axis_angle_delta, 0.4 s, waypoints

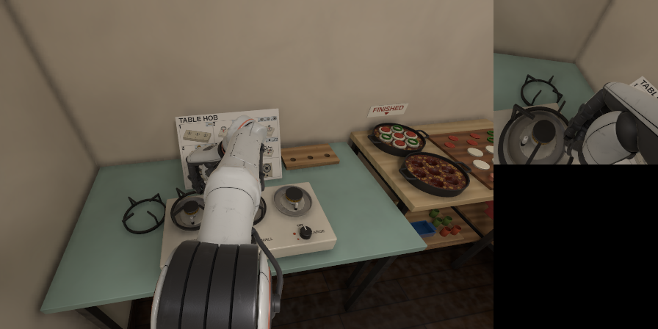R 565 6 171, -3 10 -99, 76 65 5, 0, tips 22 56 176, 32 77 178, 8 76 177, -15 61 79, -31 60 72. Base. Camera 9 -21 762, 73 -15 -67, -21 -98 0

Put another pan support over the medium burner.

position: 0.1 0.2 -0.1; rotation: 0.71 0.21 0.67 1.5; thumb: 0.4 3.5 -1.6; index: -0.4 -2.0 -0.9; middle: -0.1 -1.5 -0.8; ring: 0.0 0.0 0.0; little: 0.1 0.0 0.0
base: 0.0 0.0 0.0
